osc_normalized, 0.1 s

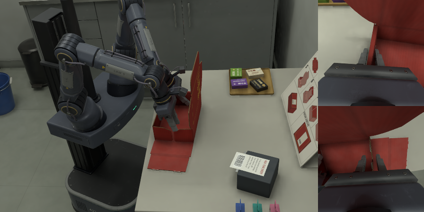R 542 -177 908, 26 8 -96, 29 -96 0, 30. L 481 48 847, 49 32 -81, 39 -91 -13, 21. Base. Camera 1131 -1152 1885, -44 66 -61, 87 48 -10

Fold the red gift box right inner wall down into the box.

[0.007, -0.071, 0.024, -0.013, 0.068, 0.007, 0.45, 0.000, 0.000, 0.000, 0.000, 0.000, 0.000, 0.68, 0.000, 0.000, 0.000]
